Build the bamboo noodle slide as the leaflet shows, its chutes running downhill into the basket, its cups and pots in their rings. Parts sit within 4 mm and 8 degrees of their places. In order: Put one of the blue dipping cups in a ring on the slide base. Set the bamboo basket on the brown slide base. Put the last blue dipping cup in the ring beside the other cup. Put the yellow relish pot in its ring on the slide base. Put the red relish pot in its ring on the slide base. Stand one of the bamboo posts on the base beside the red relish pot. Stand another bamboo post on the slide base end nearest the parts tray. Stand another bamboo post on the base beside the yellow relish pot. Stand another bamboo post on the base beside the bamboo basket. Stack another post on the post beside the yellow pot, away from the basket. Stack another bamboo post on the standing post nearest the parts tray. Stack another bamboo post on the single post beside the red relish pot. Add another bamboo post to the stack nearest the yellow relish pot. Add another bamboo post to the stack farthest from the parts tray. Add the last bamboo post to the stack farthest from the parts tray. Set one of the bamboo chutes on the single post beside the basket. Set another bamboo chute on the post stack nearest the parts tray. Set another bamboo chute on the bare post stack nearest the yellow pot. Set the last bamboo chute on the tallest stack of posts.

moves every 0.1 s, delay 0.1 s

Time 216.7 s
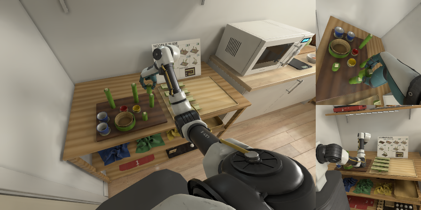C549 R485613380500600500402500519025t515524625i524564625m506565625r490543556l478541551e529605314 E471547

R445483497
R444482498
R444482498501501500500
R444482498
R444483498
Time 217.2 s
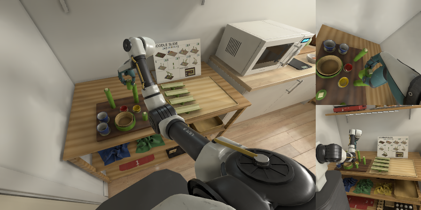C549 R458605380500600500402500520025t515524625i524564625m506565625r490543556l478541551e503595313 E471547

R445483498
R450485497
R457486498
R469489498
R479492498
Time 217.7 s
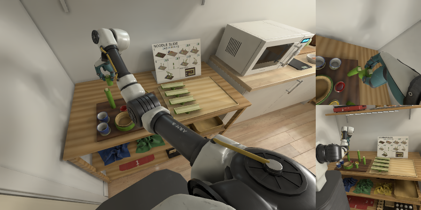C549 R432598380501600500402501520025t515524625i524564625m506565625r490543556l478541551e488579312 E471547

R489496498
R495497499
hold
hold
hold
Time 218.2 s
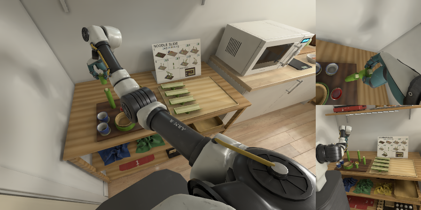C549 R427596380500600500402500520025t515524625i524564625m506565625r490543556l478541551e485574312 E471547

hold
hold
R501499498
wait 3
R499504499499501500500
R499510499498502500500
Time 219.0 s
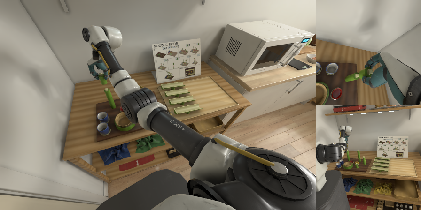C549 R427597380500600500402500520025t515524625i524564625m506565625r490543556l478541551e486574311 E471547

R498516498497503500500
R498516498498503500500
R499515498499502500500
R500513498
R500510498
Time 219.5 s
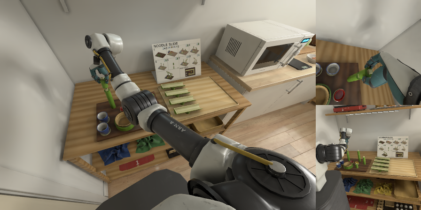C549 R426604380500600497403501524025t515524625i524564625m506565625r490543556l478541551e486577311 E471547

R500507499
R499505499
R500505498
R500505498
R500503498
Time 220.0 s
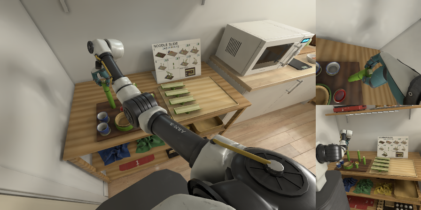C549 R426609380500600497403501524025t515524625i524564625m506565625r490543556l478541551e486579310 E471547

Rt502512497i499492498m500497500
R500500498
hold
hold
hold
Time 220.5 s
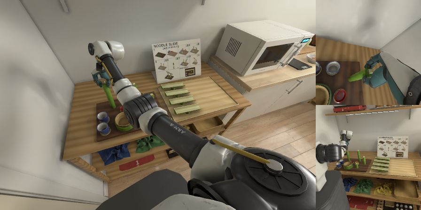C549 R426610380500600497403501524025t515525624i524564626m506566626r490543556l478541551e487580310 E471547

Rt501506499i499496499m500498499
Rt500500501i500499500m500499500
R499498499t500498500i500502500m500502500
Rt500497500i500504500m500505500
Rt500491499i500514499m500513499r500499502l500499501
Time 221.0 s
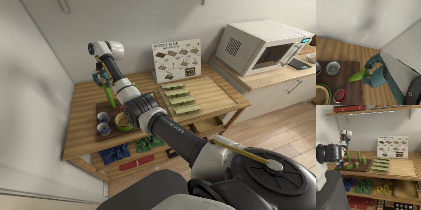C549 R426610380500600497403501524029t515522625i524565626m506567626r490543556l478541551e486580310 E471547

R500498498t500484500i500519500m500517500r500497503l500498505
Rt500489500m500513500r500498506
Ri500507500r500499504
hold
Rr500500502l501500502
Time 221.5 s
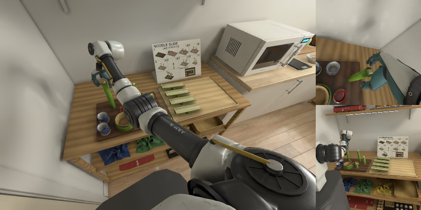C549 R426610380500600497403501524061t515509625i524584626m506585626r490540562l478539556e486580310 E471547

hold
Rr500500502
R500494498r500500502l500500502
R500488498r500500502
R503479499500501500500r500500502l500500502
R509473500500503500500
R522473501500506500500
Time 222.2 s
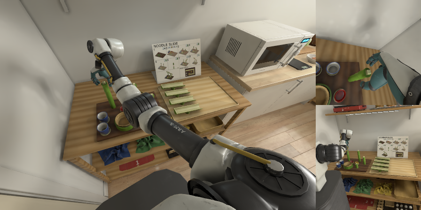C549 R427606379500600497403501524061t515509625i524584625m506585626r490540565l479539559e486579310 E471547

R538481503501509500500
R550494504500512500500
R554506505500513499500
R554513504500513499500
R552516504500513499500
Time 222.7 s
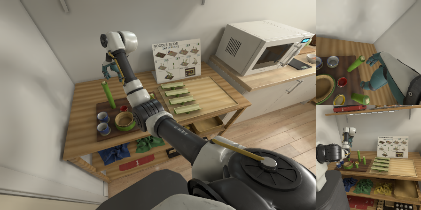C549 R445600382499600497408500540061t515509625i524584625m506585626r490540566l479539560e494589311 E471547

R553517504500513500500
R552516504500513500500
R553517504500513499500
R552517504500513499500
R552519505501512499500
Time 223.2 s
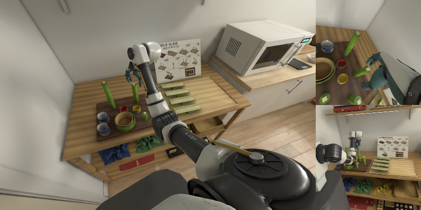C549 R471609385499600498419500559061t515509625i524584625m506585626r490540566l479539560e511604310 E471547

R552519505501512500500
R551520505500512500500
R552520504500513500500
R551520504500513499500
R551519504501513499500
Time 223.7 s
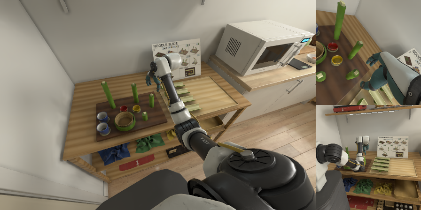C549 R497620388499600499434500575061t515509625i524584625m506585626r490540566l479539560e535613307 E471547

R551519504501512500500
R552520504500513500500
R551520504500513500500
R551520505500513499500
R548518504501512499500
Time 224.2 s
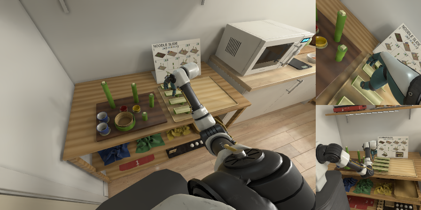C549 R523630390499600499452500588061t515509625i524584625m506585626r490540566l479539560e561614301 E471547

R542515504501510499500
R534513502500508500500
R525509502500506500500
R516505501500504500500
hold
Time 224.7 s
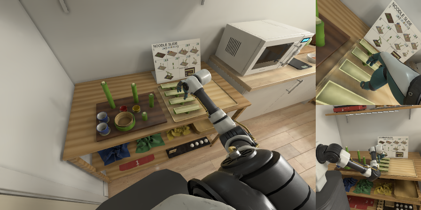C549 R542638393500600499467500594061t515509625i524584625m506585626r490540566l479539560e577609297 E471547

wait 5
R499498499
hold
hold
hold
R499506499501500499500t500505500i500495500m500495500
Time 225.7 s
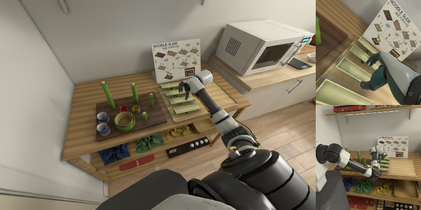C549 R544639393499600500469500595061t515509625i524584625m506585626r490540566l479539560e578608296 E471547

R500515499
R500523498i500495500m500495500
R500523499t500504500i500495500m500495500
R499520499t500504500i500495500m500494500
R499514499t500504500i500495500m500494500
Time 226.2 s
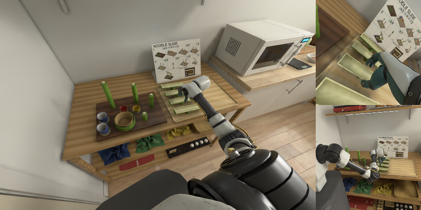C549 R544648393500600500469500595048t515515625i524577626m506577626r490540566l479539560e575612294 E471547

R500507498t500504500i500494500m500494500
R500502498t500499500i500494500m500500499
Ri500494500
Rt500505499i499499499m500497499
Rt501512498i499499499m500494499r500500498l500500498
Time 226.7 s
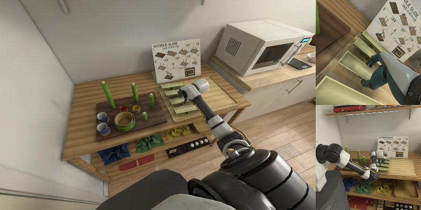C549 R544651393500600500469500595042t515515625i524570626m506574625r490540566l479539560e574613293 E471547

Rt501515498i499497499m500493499r500500497l501500497
Rt501512498i500495499
R499496499i500494499m500493499r500500497l501501497
R499491499r500500497
R499484498501499500500l500500498
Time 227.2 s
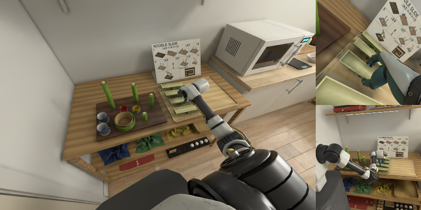C549 R544651393500600500469500595038t515519624i524571625m506572625r490540562l479540556e574613293 E471547

R499479495501495500500r500500497l500500498
R498477490500490500500
R496479486500485500500r500501497l500501498
R495482483500482500500
R495484481500480500500
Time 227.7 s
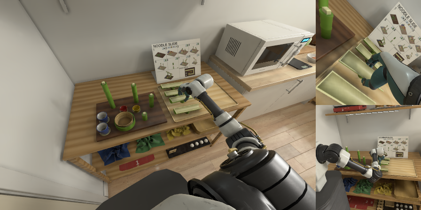C549 R543642389500600501455499589038t515519624i524571625m507571626r491541558l479541553e581608293 E471547

R495484481500479500500m499494498r499501499l500501498
R495485481500479500500
R495487481499479501500
R495489481499480501500r500501499
R495490481500480500500
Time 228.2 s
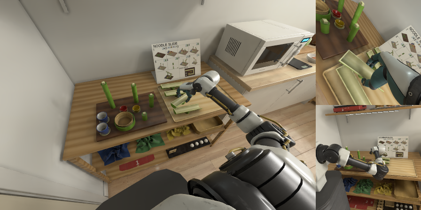C549 R541636380500600501426499568037t515519624i524571625m506571625r490542557l478542551e594595293 E471547

R494491480500479500500
R494492481500479500500
R494492481500479500500
R495492482500479500500
R495492481499480500500
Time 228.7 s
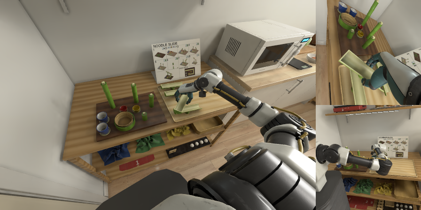C549 R538632371500600501407499538037t515519624i524571625m506571625r490542556l478542551e600584294 E471547

R495492481499480500500
R495491481499480500500
R495491481500479500500
R495492481500479500500
R495492481500479500500
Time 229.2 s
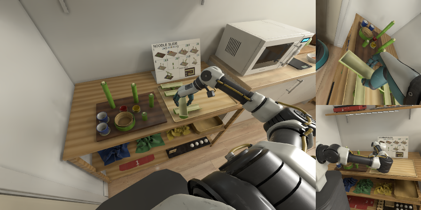C549 R536629363499600501400499507037t515519624i524571625m506571625r490542556l478542551e601580295 E471547

R494492481499479500500
R494492481499479500500
R494492481500480500500t500511498m500493497r500501500
R495492481500480500500
R495492481500479500500
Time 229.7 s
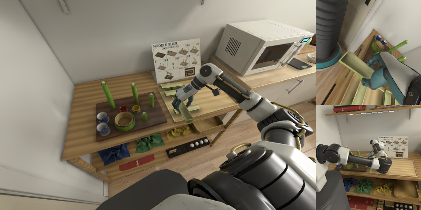C549 R534626354499600501404499471037t515519624i524571625m506571625r490543556l478542551e599583297 E471547

R495492481499479500500
R494493481499480500500
R494493482500480500500
R495493483500482500500
R496493485500484499500
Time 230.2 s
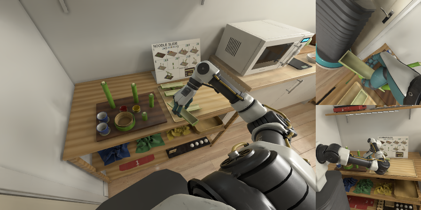C549 R531623344498600500422499437037t515518624i524571625m506571624r490543556l478542551e594588299 E471547

R497495488500488499500
R497496492500492500500
R498497496500496500500
R499498498
hold
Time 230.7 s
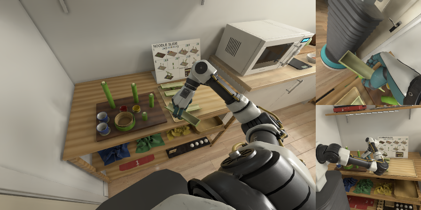C549 R530622340499600500433499426037t515518624i524571625m506571624r490543556l478542551e591592300 E471547

hold
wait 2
B499498505
B497493513
B495488522
B493483531
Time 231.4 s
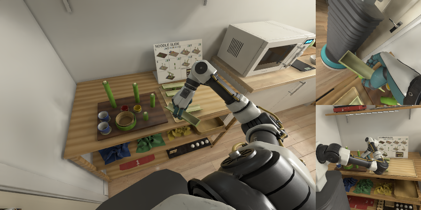C549 R531622340499600500433500426037t515518624i524571625m506571624r490543556l478542551e592592300 E471547

B492478540
B490474549
B489470555
B487467562
B486463569
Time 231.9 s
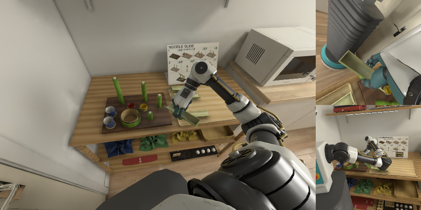C549 R531622340499600500433499426037t515518624i524571625m506571624r490543556l478542551e591592298 E471547

Rt499511499 B486461573
B486458578
B485457580
B484455582
B484455583
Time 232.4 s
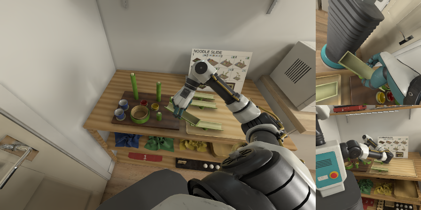C549 R531622340499600500433499426038t514518624i524570625m506571624r490543556l478542551e591592297 E471547

B485456581
B485457580
B486459577
B486461573
B486462569
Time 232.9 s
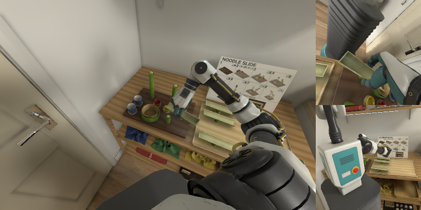C549 R530622340499600500433499426038t514518624i524570625m506571624r490543556l478542551e590592297 E471547

Rt501512498 B487466562
B489470557
B491474549
B492478541
B493483532
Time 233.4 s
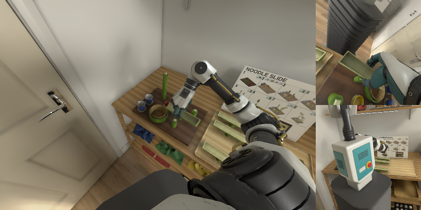C549 R530622340499600500433499426037t514518624i524570625m506571624r490543556l478542551e590592299 E471547

B495488523
B497492514
hold
hold
hold
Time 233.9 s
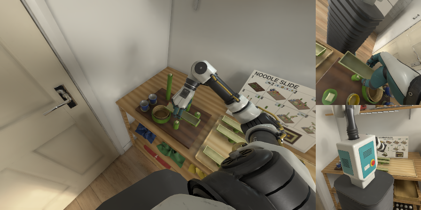C549 R530622340499600500433499426037t514518624i524570625m506571624r490543556l478542551e590592300 E471547

hold
hold
R498505500500499500500
R495511501499498499500
R493516502499497498500t502512498
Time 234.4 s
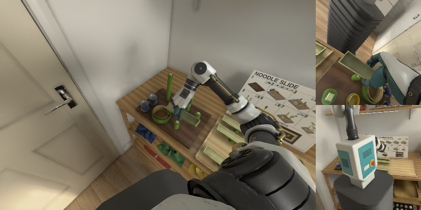C549 R530622340499600500433500426037t514518624i524570625m506571624r490543556l478542551e590593300 E471547

R493517502499497498500
R495516501500498499500
R498513500
R500510499
R500507499
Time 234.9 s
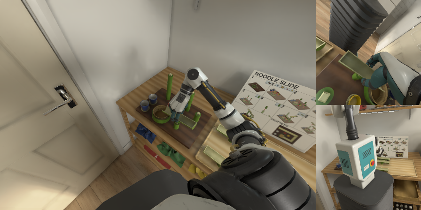C549 R528631341501600499436500423037t515518624i524571625m506571624r490543556l478542551e582603299 E471547

R499506499
R499505499
R499504499
R500503499
hold
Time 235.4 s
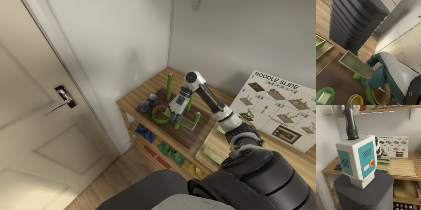C549 R528635341501600499436500423037t515518624i524571625m506571624r490543556l478542551e580605298 E471547

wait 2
Rt500509499i499497500m500495499
Rt500503500i500499500m500498500
Rt500499500i500501500m500501500
Rt500497500i500503500m500503500
Rt500495500i500505500m500505500
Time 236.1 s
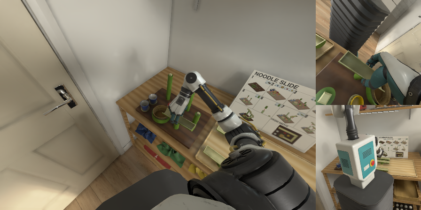C549 R528635341501600499436500423040t515517624i524572625m506572625r490543556l478542551e580605298 E471547

Rt500490500i500512500m500512500r500498503l500499504
Rt500494500m500510500r500499503l500499503
Rr500498506l501498505
Rl500500503
Rl500500503
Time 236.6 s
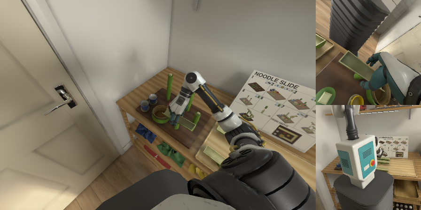C549 R528635341501600499436500423060t515509624i524584625m506584625r490541561l478540555e580605298 E471547

Rr500500502l500500502
R499498499r500500502
R499497499r500500502l500500501
R499493499r500500502l500500501
R500488498
R500480496500499500500
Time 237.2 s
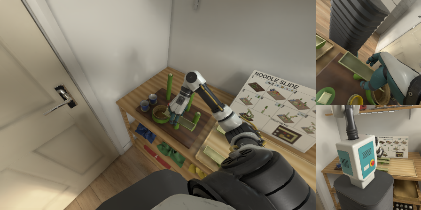C549 R528635341501600499436500423060t515509624i524584625m506584625r490541565l478540558e581605298 E471547

R501475493501498500500l501499501
R502477491501497501500
R502484491501497501500
R501492494
hold
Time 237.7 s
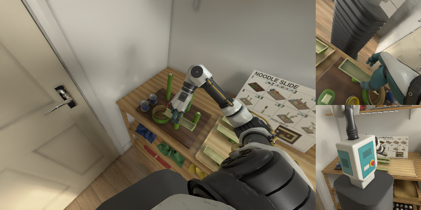C549 R529626338500600500439500421060t515509624i524584625m506584625r490541566l479539559e587598299 E471547

hold
hold
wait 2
B494498497
B485494492
R501498497 B473490487
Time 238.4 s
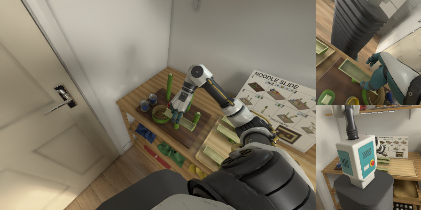C549 R529625338500600500439500421060t515509624i524584625m506584625r490541566l479539559e588597299 E471547

R504497495 B463487482
B456485478
B452483476
B451483476
B452483477
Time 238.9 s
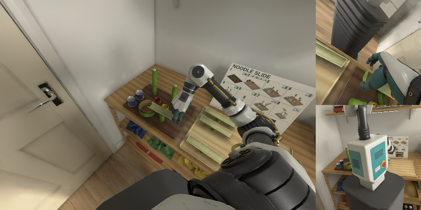C549 R530625337500600500439500421060t515509624i524584625m506584625r490541566l479539559e588596299 E471547

B457485479
B464487482
B474491486
B484495492
hold
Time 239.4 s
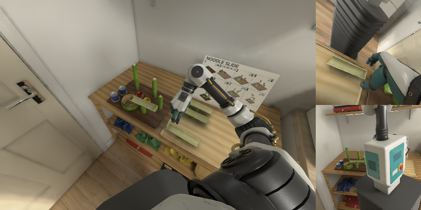C549 R529625338500600501439500421060t515509624i524584625m506584625r490541566l479539559e586597301 E471547

hold
hold
hold
hold
hold
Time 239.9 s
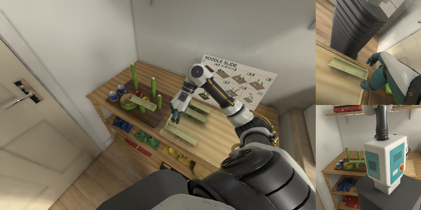C549 R529625338500600500439500421060t515509624i524584625m506584625r490541566l479539559e588597299 E471547

hold
hold
hold
R500503497500499500500
R502507493500498500500
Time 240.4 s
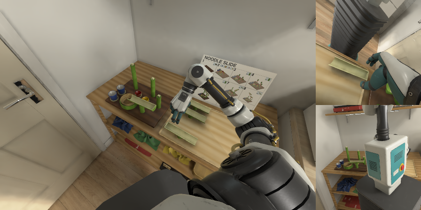C549 R529625338500600500439500421060t515509624i524584625m506584625r490541566l479539559e588597299 E471547

R504514489500497500500
R505518486500496500500
R505522484500495500500
R505522483500495500500
R503519486500496500500
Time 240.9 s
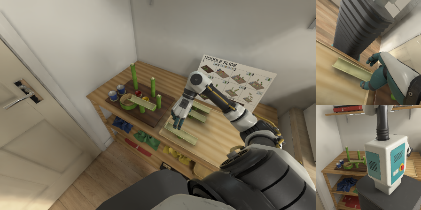C549 R531633333500600500443500418060t515509624i524584625m506584625r490541566l479539559e591597295 E471547

R503513489500497500500
R501506494
hold
hold
hold
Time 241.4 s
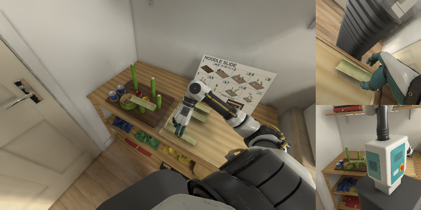C549 R533639328500600500447500415060t515509624i524584625m506584625r490541566l479539559e593598291 E471547

hold
R499499500
hold
hold
R499499500
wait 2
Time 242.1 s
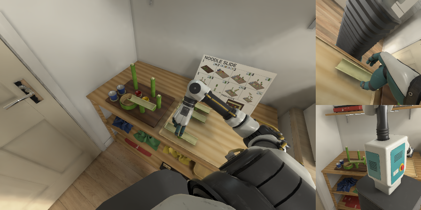C549 R533639329500600500447500415060t515509624i524584625m506584625r490541566l479539559e593599291 E471547

R499507499t500505500i500495500m500495500
R499515498
R499522498500499500500t500505500i500495500m500495500
R500522498t500504500i500495500m500495500
R500520498t500504500i500495500
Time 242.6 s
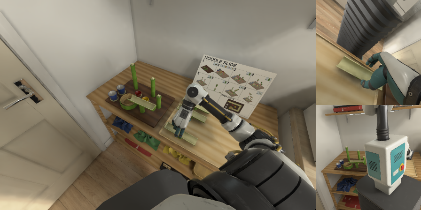C549 R533646328500600500448500415050t515514624i524579626m506579625r490541566l479539559e590603289 E471547

R499514499t500504500i500495500m500496500
R499507499t500504500i500495500m500496500
Rt500499500i500494500m500496500
Ri500499500m500496500
Rm500496501
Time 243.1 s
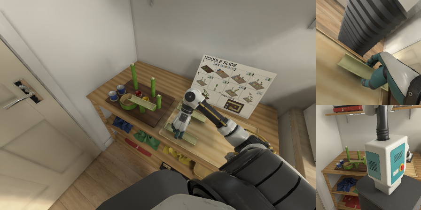C549 R533651328500600500448500415041t515517625i524573626m506573625r490541566l479539559e587608286 E471547

R499499500m500496500
Rt500505499i500497499m500499499
Rt500510499i499494499m500498499r500500498l500500498
R499497500t501514498i499493499m500497498r500500497
R499492500t501512498m500495498l501500497
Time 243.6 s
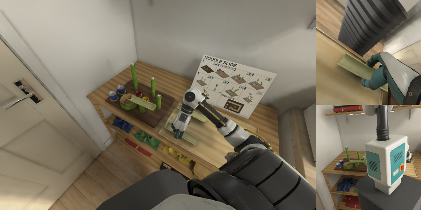C549 R533651328500600500448500415039t515517624i524571625m506571625r490541565l479539559e587608286 E471547

R499485501500501499500i499493499m500494499r500500497
R497479505500505499500m500494499r500500497l501501497
R493477509500509500500
R490478515500514500500r500500497l500500498
R487481520500517500500l500500498
